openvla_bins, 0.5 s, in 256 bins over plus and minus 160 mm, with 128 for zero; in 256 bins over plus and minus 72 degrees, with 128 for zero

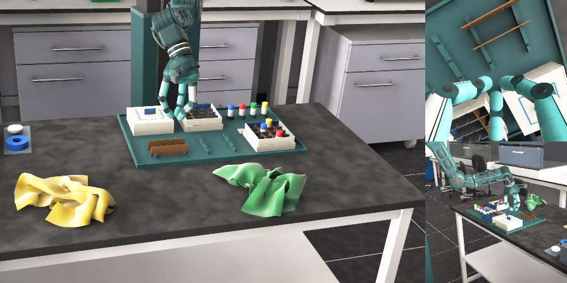R -97 -77 1580, -14 93 34, -78 -31 54, 13, tips 0 -15 152, 12 7 153, -13 7 152. Base. Camera 1584, 7 -89 -45

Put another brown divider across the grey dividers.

113 156 94 127 175 152 22 128 128 128 128 128 128 128 128 128 128 128 128
